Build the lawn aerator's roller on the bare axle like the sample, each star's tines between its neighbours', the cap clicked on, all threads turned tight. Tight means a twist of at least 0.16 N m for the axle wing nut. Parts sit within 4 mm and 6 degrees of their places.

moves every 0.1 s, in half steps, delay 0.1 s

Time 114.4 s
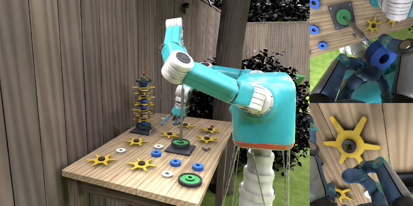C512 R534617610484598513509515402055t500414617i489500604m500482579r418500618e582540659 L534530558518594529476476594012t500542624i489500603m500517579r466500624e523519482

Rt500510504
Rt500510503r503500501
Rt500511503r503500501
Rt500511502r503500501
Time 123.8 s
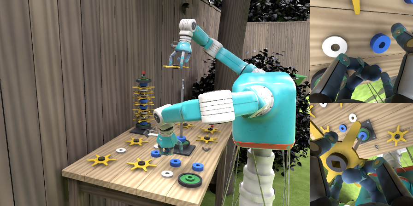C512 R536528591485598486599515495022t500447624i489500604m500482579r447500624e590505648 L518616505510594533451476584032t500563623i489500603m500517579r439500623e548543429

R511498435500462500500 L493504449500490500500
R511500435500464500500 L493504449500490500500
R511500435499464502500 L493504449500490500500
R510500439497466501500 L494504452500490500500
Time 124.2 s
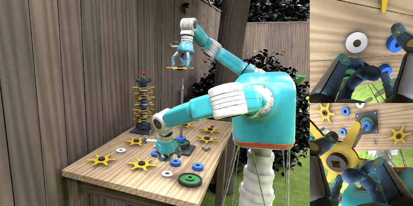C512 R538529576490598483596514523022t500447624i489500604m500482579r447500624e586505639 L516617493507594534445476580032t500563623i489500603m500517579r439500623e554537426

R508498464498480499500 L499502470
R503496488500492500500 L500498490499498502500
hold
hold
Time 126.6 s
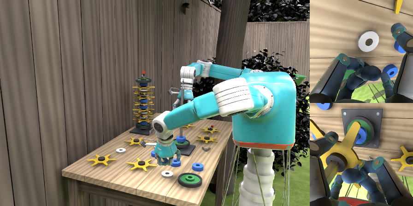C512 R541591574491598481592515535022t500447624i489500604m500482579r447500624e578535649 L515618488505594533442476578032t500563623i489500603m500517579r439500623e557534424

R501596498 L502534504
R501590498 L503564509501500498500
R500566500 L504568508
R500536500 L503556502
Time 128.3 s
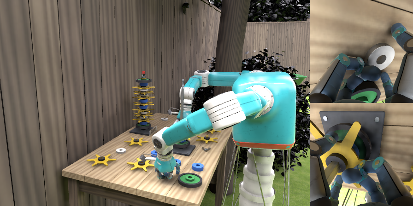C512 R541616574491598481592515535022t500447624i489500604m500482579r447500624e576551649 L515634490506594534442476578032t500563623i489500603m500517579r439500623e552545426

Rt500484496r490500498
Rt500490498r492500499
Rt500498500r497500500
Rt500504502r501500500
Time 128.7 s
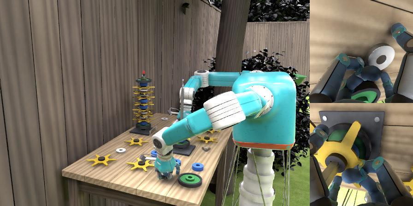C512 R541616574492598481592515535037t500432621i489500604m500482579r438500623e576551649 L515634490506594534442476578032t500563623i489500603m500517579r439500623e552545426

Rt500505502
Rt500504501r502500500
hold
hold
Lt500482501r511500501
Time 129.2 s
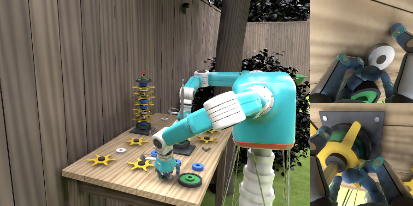C512 R541616574492598481592515535033t500437623i489500604m500482579r439500623e576551649 L515634490506594534442476578032t500563623i489500603m500517579r439500623e552545426

hold
Lt500484501r511500501
Lt500490499r511500500
Lr511500500
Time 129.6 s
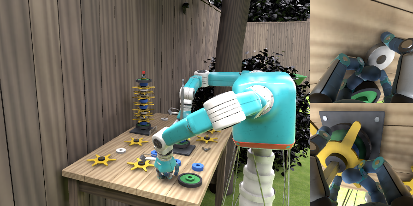C512 R541616574492598481592515535032t500437623i489500604m500482579r439500623e576551649 L515634490506594534442476578016t500546624i489500603m500517579r450500624e552545426

Lt500491498r511500500
Lt500491497r511500499
Lt500494498r511500499
Lt500497499
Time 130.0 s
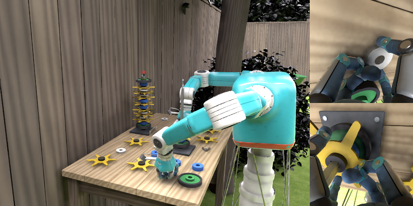C512 R541616574491598481592515535032t500437623i489500604m500482579r439500623e576551649 L515633490506594534442476578007t500538622i489500603m500517579r455500624e552545426

Lt500500501
Lt500502501
Lt500503502
Lt500503502
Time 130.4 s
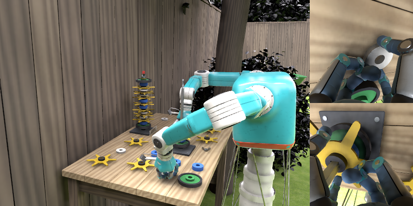C512 R541616574491598481592515535032t500437623i489500604m500482579r439500623e576551649 L515633490506594534442476578010t500541623i489500603m500517579r457500624e552545426

hold
Lt500500501
Lt500497499
hold
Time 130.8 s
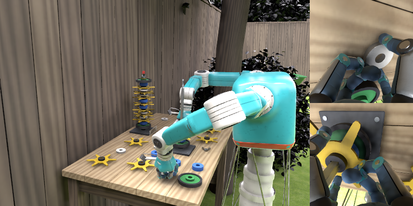C512 R541616574491598481592515535032t500437623i489500604m500482579r439500623e576551649 L515633490507594534442476578013t500543625i489500603m500517579r459500624e552545426

R502492504 L499492497
R510470521e509476523 L501456498
R520452542 L502418504
R531456567500504500500 L505404513499502502500
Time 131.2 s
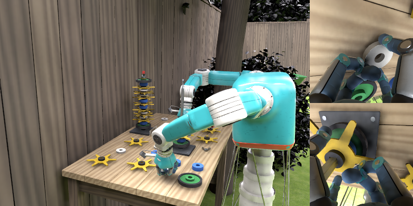C512 R542612577491598481592515535032t500437623i489500604m500482579r439500623e577549651 L515627490506594534442476578012t500543624i489500603m500517579r461500624e554542425

R536470582500508500500 L506406523500504500500r505500499
R532486585501518498500 L507410532500504500500t500497500r505501499
R524496575501528498500 L511412537500506500500r506501499
R520504562500534500500 L513414538500506500500r506501499
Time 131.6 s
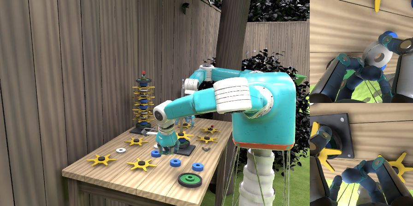C512 R549607594490598482595515526032t500437623i489500604m500482579r439500623e586544666 L517607496506594533444476579012t500543624i489500603m500517579r463500623e557534425

R517506557500536500500 L510414538500506500500
R514506553500536500500 L510414538500506500500
R514508553500536500500 L510412538500506500500e482492512
R514508553500536500500 L510414538
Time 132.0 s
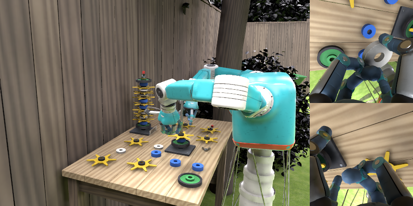C512 R552609607485598485599515499032t500437623i489500604m500482579r439500623e595544676 L519588504508594533448476582013t500544624i489500603m500517579r464500623e556532426

R513506555500534500500 L510414538501504498500
R514506553501534498500 L512414540501506498500
R513506552500536500500 L512414540500506500500
R514508553500536500500e537494523 L510414538500506500500
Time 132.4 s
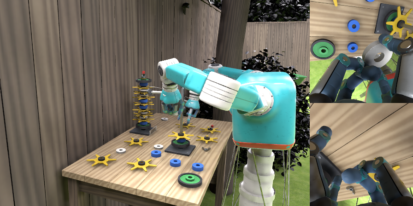C512 R555610620482598490595515472032t500437623i489500604m500482579r439500623e604544683 L522569513510594533451476584013t500544624i489500603m500517579r464500623e549531431

R514506553500534500500 L512414540500506500500
R516506552500534500500 L512416542500506500500
R514508553500536500500 L513418548500506500500
R513506555502536501500 L514422553500508500500
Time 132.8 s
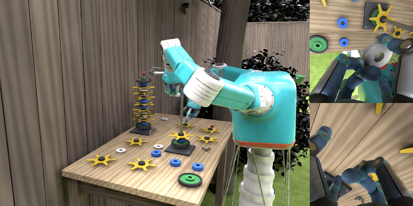C512 R558613632480598494584514448032t500437623i489500604m500482579r439500623e613543688 L524551522511594532455476586013t500544624i489500603m500517579r464500623e539530440

R513506555503534499500 L518428558500510500500
R514506553501534498500 L520436567500510500500
R514506553500536500500 L521446575500510500500
R514506553500536500500 L524460579502510501500
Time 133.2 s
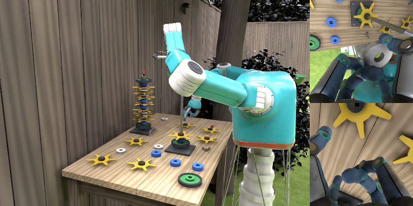C512 R561615644480598501567515427032t500437623i489500604m500482579r439500623e621543692 L528536536514594530462477589013t500544624i489500603m500517579r464500623e529525456

R514506553500536500500 L525470585502512501500
R513506552500534500500 L525484587501514498500e484480584
R511504548500532500500e528494509 L524494582501512498500
R509502530500520500500e516490501 L514498546
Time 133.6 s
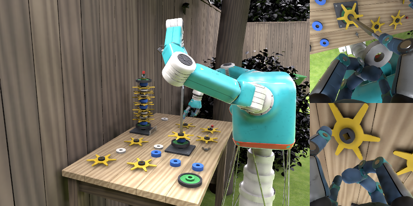C512 R564617656480598506545514412032t500437623i489500604m500482579r439500623e629543695 L533532555517594529470477593013t500544624i489500603m500517579r464500623e524520476

Re504494501 L507496512502502501500
hold
hold
hold
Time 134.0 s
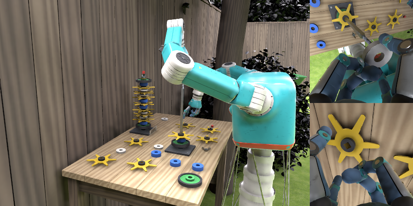C512 R564617659481598507540514409032t500437623i489500604m500482579r439500623e631542695 L535531558517594529472476593013t500544624i489500603m500517579r464500623e523519481

hold
R502498497 L502498497
hold
R501498498
L501498498
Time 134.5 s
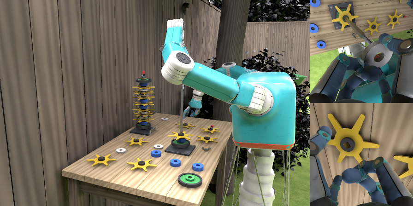C512 R564617658481598507540514409032t500437623i489500604m500482579r439500623e631542695 L535531558517594529472476593013t500544624i489500603m500517579r464500623e523519481

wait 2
L508504503
L512516511
L510526510
L505528503
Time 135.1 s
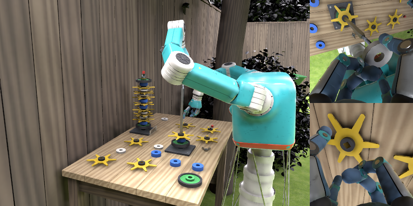C512 R564617658481598507540514409032t500437623i489500604m500482579r439500623e631542695 L536533559517594529472476593013t500544624i489500603m500517579r464500623e523520481

L501528498
L503530499
L503532499
L501534498
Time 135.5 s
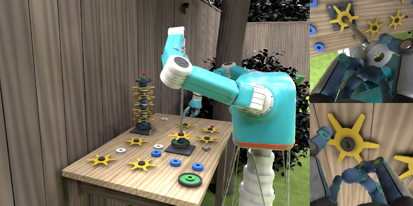C512 R564617658481598507540514409032t500437623i489500604m500482579r439500623e631542695 L536541560517594529472476593013t500544624i489500603m500517579r464500623e522524480

L501538498
L503540499
L502542501
L501548498
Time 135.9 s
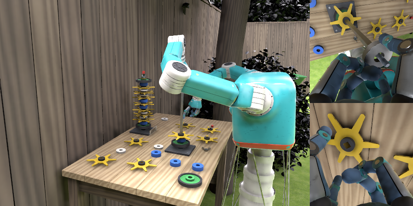C512 R564617658481598507540514409032t500437623i489500604m500482579r439500623e631542695 L536549560517594529472476593013t500544624i489500603m500517579r464500623e521528478

L501560498
L503578499
L502586501
L503588499
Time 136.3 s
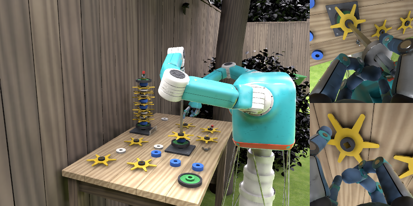C512 R564617658481598507540514409032t500437623i489500604m500482579r439500623e631542695 L536564560517594529472476593013t500544624i489500603m500517579r464500623e520536475

L503588499
L503588499
L503588499
L503590499
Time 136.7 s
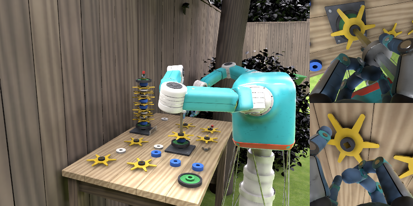C512 R564617658481598507540514409032t500437623i489500604m500482579r439500623e631542695 L536584560517594529472476593013t500544624i489500603m500517579r465500623e519546473

R500520500 L502590501e502544494
R498554503500498500500 L502588501
R499570504 L502572501
R501564503 L503546499
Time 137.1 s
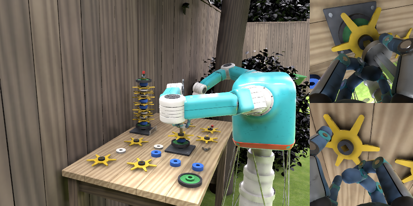C512 R564623659481598507541514410032t500437623i489500604m500482579r439500623e629545695 L536604560517594529472476593013t500544624i489500603m500517579r465500623e519556472

R502540501 L503520499
R501516498 L501506498
hold
hold
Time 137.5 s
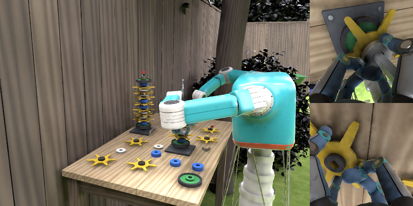C512 R564633659481598507541514410032t500437623i489500604m500482579r439500623e628551695 L536611560517594530472476593013t500544624i489500603m500517579r465500623e520560472

hold
hold
R502496501
hold
R502496501
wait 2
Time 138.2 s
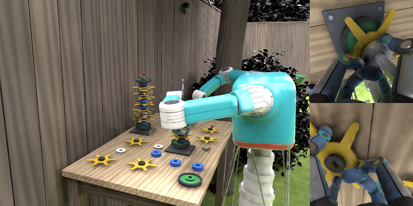C512 R564633659481598507541514410032t500437623i489500604m500482579r439500623e628551695 L536611560517594529472476593013t500544624i489500603m500517579r465500623e520560472

Lt500499500r499500500
Lt500510500r489500501
Lt500514499
Lt500515498r489500500
Lt500509499r489500500
Lt500505500r489500499
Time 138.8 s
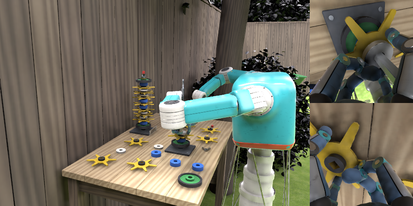C512 R564633659481598507541514410032t500437623i489500604m500482579r439500623e628551695 L536611560517594529472476593026t500556623i489500603m500517579r455500624e520560472

Lt500503500r490500499
Lt500502500r492500499
hold
Lr496500500
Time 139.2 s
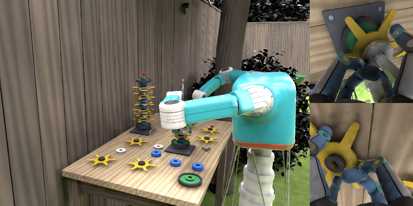C512 R564633659481598507541514410032t500437623i489500604m500482579r439500623e628551695 L536611560517594529472476593031t500562623i489500603m500517579r444500623e520560472

hold
Lr497500500
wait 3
L502498501
hold
hold
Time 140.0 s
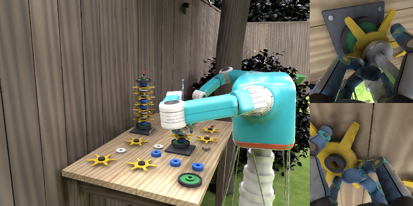C512 R564633659481598507541514410032t500437623i489500604m500482579r439500623e628551695 L536611560517594529472476593032t500562623i489500603m500517579r439500623e520560472

hold
Rt500510500r511500501
hold
Rr511500501
Rt500504500r511500500
Rt500505500r511500500
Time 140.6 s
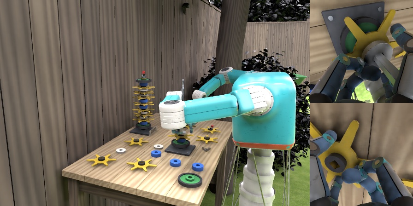C512 R564633659481598507541514410024t500445623i489500604m500482579r446500624e628551695 L536611560517594529472476593032t500562623i489500603m500517579r439500623e520560472

Rt500506500
Rt500507501
Rt500508501
hold
Rt500509501
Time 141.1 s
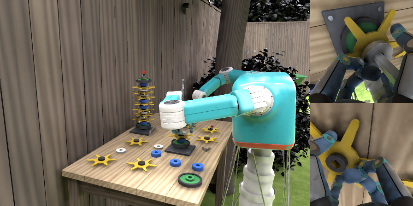C512 R564633659481598507541514410024t500445623i489500604m500482579r449500624e628551695 L536611560517594529472476593032t500562623i489500603m500517579r439500623e520560472

hold
hold
R499452497 L499476494
R500408493500498500500 L493460486
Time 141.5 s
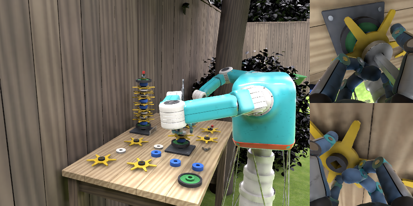C512 R564633659481598507541514410023t500446624i489500604m500482579r448500624e628551695 L536611560517594529472476593032t500562623i489500603m500517579r439500623e520560472

R497392479502492501500 L484462467
R493396464502488501500 L475472451
R488402453500486500500e482454490 L468480447
R489406449500484500500e477452487 L464482446500498500500
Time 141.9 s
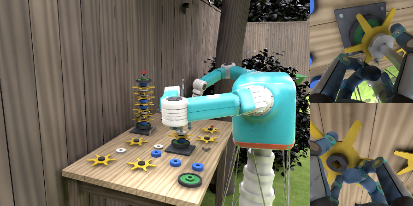C512 R563612655480598507545515412022t500447624i489500604m500482579r447500624e629541694 L532604554517594530472476593032t500562623i489500603m500517579r439500623e521556466

R490408447500482500500e474458485 L459488450500492500500
R489408444500482500500e470460480 L453494456500488500500
R488406446500484500500 L447496464500484500500
R490408447500484500500 L447502468500482500500
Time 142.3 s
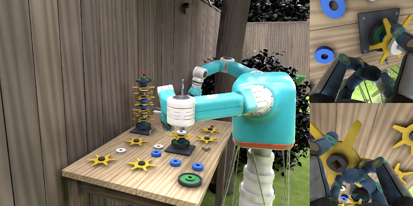C512 R560592643479598504556515419022t500447624i489500604m500482579r447500624e623531691 L522602543515594531467476591032t500562623i489500603m500517579r439500623e526552455

R487406448500484500500 L443502471499480502500
R487406448500484500500 L441504472499478502500
R488408446500482500500 L441506477500478500500
R488408446500482500500 L439508483500478500500
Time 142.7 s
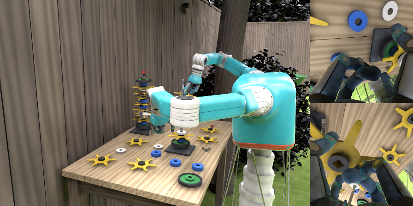C512 R557572631479598501566515426022t500447624i489500604m500482579r447500624e616523685 L509603537511594532453476585032t500562623i489500603m500517579r439500623e528552451

R488408446500484500500 L439510490500478500500
R487408445499484502500 L439512497501478503500
R486412439499480502500e468454451 L439514504501478503500e488506521
R486418435500478500500 L442516511500478500500
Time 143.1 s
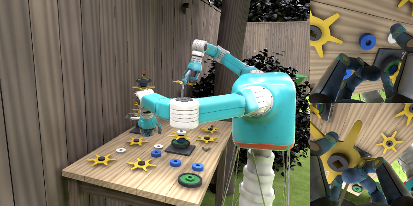C512 R554552619479598498575514435022t500447624i489500604m500482579r447500624e608514677 L495606534505594534440476576032t500562623i489500603m500517579r439500623e527554452

R485426427502476501500 L443518517500478500500
R482434420500476500500 L445520521499478502500
R480444412500474500500 L445518523499478502500
R479456406499470502500 L448518527502480501500
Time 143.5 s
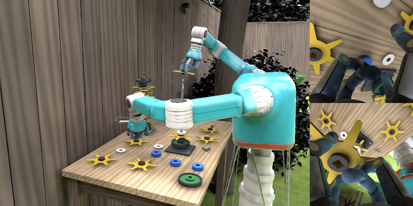C512 R550536603480598495585514450022t500447624i489500604m500482579r447500624e599506663 L482610538499594534428476565032t500562623i489500603m500517579r439500623e523557460

R477468402499468502500 L448520530502480501500
R478478400500468500500 L450520531499480502500
R477488399499468502500 L451518532499482502500
R479496406499472502500 L454516529499482502500
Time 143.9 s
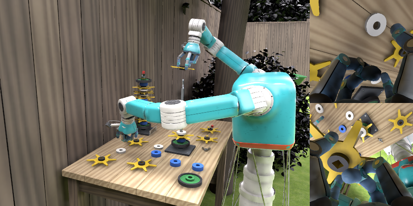C512 R545529582483598490595514472022t500447624i489500604m500482579r447500624e590502644 L470615545494594534418476553032t500562623i489500603m500517579r439500623e520560471

R489498442499482502500 L473510518
R497498479 L493500507502496501500
hold
hold
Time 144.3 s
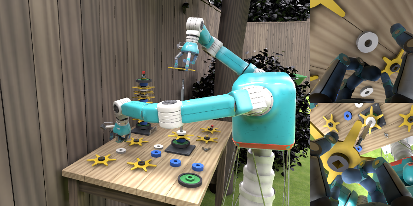C512 R541529568484598487598514486022t500447624i489500604m500482579r447500624e586502633 L463618549491594533414476546032t500562623i489500603m500517579r439500623e519562480

R512510508506502495500 L501498498
R520524516511504488500
R517528511509504487500
R508526503506502492500
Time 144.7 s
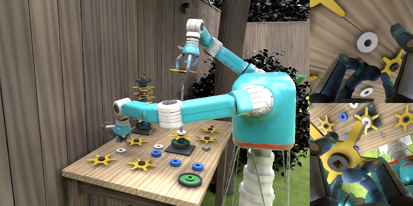C512 R543532570488599491598511485022t500447624i489500604m500482579r447500624e586503633 L463618549491594533414475546032t500562623i489500603m500517579r439500623e519562479

R503528499
R503530499
R503532499500500500500
R501534498
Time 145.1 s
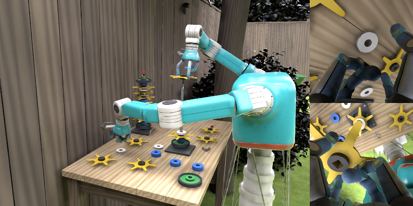C512 R544539571492599494598507484022t500447624i489500604m500482579r447500624e584506634 L463618549491594533414475546032t500562623i489500603m500517579r439500623e519562479

R501538498
R503542499
R502546501497500505500
R502554501493500510500
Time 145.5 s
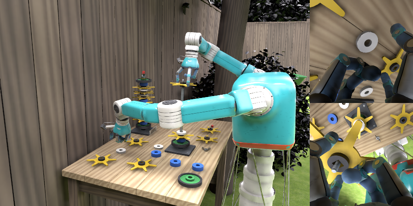C512 R544548571492600494598507484022t500447624i489500604m500482579r447500624e582510636 L463618549491594533414475546032t500562623i489500603m500517579r439500623e519562479

R503568499492500512500
R503580499492500512500
R503586499494500508500
R503586499
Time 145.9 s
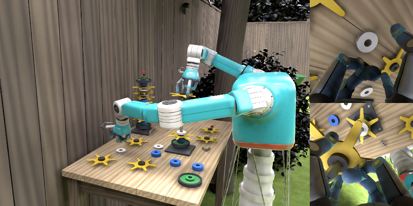C512 R544564571484598489598514484022t500447624i489500604m500482579r447500624e581517643 L463618549491594533414475546032t500562623i489500603m500517579r439500623e519562479

R503584499
R500582500
R500582500
R503584499 L503502499
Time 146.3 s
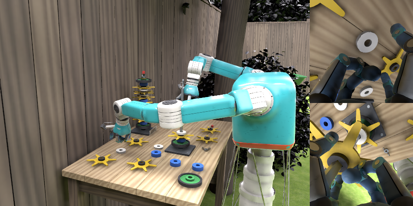C512 R544584571483598488597515483022t500447624i489500604m500482579r447500624e578527645 L463618549491594533414475546032t500562623i489500603m500517579r439500623e519562479

R503584499 L503530502
R501578498 L502560504
R500560500 L502568504
R501534498 L502554501
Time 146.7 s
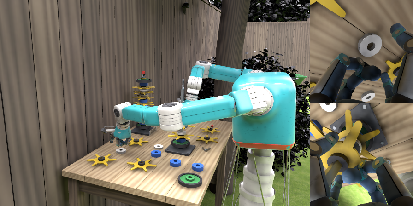C512 R544603570483598488598515483022t500447624i489500604m500482579r447500624e575538645 L463625549491594533414476546032t500562623i489500603m500517579r439500623e519566481

R503512499 L503528499
hold
hold
hold
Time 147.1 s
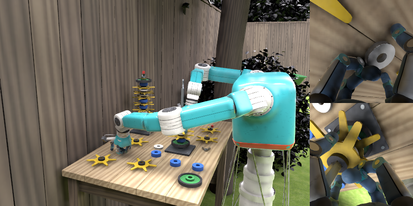C512 R544608570483598488597515483022t500447624i489500604m500482579r447500624e575541644 L464633550491594533414475546032t500562623i489500603m500517579r439500623e520570482

hold
L501496498
hold
L501496498
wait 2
Rt500492499r494500500 L500496500
Rt500488498r491500499
Rt500486497r489500498
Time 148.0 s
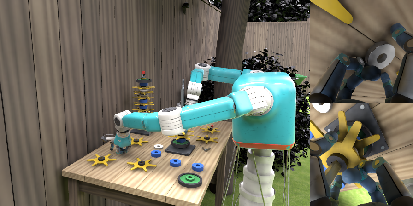C512 R544608571483598488597515483025t500444624i489500604m500482579r445500624e575541645 L463633550491594533414475545032t500562623i489500603m500517579r439500623e520569482

R501498498t500491498
Rt500496500r497500500
Rt500502502r500500501
Rr502500501
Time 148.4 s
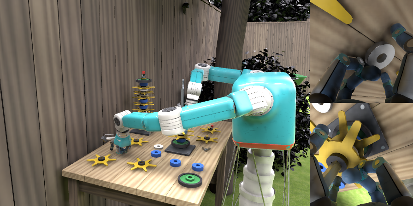C512 R544608570483598488597515483036t500433622i489500604m500482579r437500622e575541644 L463633550491594533414475546032t500562623i489500603m500517579r439500623e520569482

Rt500504501
hold
hold
Lt500482501r511500501
hold
